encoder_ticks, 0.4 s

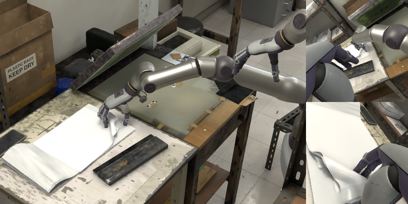R joints 2 64 44 -20 35 2, 773 -290 27, 1 4 -100, 100 5 1, 58, tips 17 14 137, 26 89 138, 5 89 137, -15 90 134. L joints -66 10 92 -31 67 39, 317 -48 426, 0 0 -100, -86 51 0, 106, tips 17 12 136, 28 -115 137, 6 -116 138, -18 -116 134. Camera 771 1292 1321, -7 -80 -60, -100 6 4
2070,2779,2548,1818,2442,2071,58,17,14,137,26,89,138,5,89,137,-15,90,134,1292,2158,3091,1701,2815,2494,106,17,12,136,28,-115,137,6,-116,138,-18,-116,134

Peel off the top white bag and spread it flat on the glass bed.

2067,2784,2550,1812,2449,2080,105,16,-11,135,27,105,138,5,118,136,-16,105,134,1293,2158,3091,1701,2815,2494,106,17,12,136,28,-115,137,6,-116,138,-18,-116,134
